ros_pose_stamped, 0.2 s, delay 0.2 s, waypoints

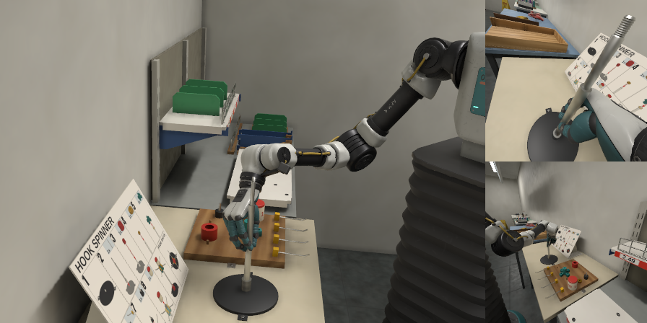R 495 -316 129, -5 35 -94, 99 13 0, 6, tips 15 36 124, 23 55 125, 6 60 127, -9 40 63, -21 40 56. Base. Camera 1223 508 764, -60 -72 -35, -78 62 6
pose: {position: {x: 0.4946, y: -0.3163, z: 0.1287}, orientation: {x: -0.649, y: -0.739, z: -0.117, w: 0.137}}
gripper: {position: 0.0063}
thumb: {thumb_x: 0.0147, thumb_y: 0.0362, thumb_z: 0.1236}
index: {index_x: 0.0234, index_y: 0.0546, index_z: 0.1248}
middle: {middle_x: 0.0062, middle_y: 0.0604, middle_z: 0.1266}
ring: {ring_x: -0.0095, ring_y: 0.0403, ring_z: 0.0629}
little: {little_x: -0.0209, little_y: 0.0398, little_z: 0.0564}
base: {forward: 0.0000, left: 0.0000, turn_left: 0.000}

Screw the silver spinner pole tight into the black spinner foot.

pose: {position: {x: 0.4947, y: -0.3173, z: 0.1289}, orientation: {x: -0.864, y: -0.471, z: -0.155, w: 0.089}}
gripper: {position: 0.0000}
thumb: {thumb_x: 0.0173, thumb_y: 0.0552, thumb_z: 0.1163}
index: {index_x: 0.0216, index_y: 0.0442, index_z: 0.1209}
middle: {middle_x: 0.0055, middle_y: 0.0441, middle_z: 0.1185}
ring: {ring_x: -0.0095, ring_y: 0.0403, ring_z: 0.0589}
little: {little_x: -0.0209, little_y: 0.0398, little_z: 0.0544}
base: {forward: 0.0001, left: 0.0003, turn_left: 0.000}
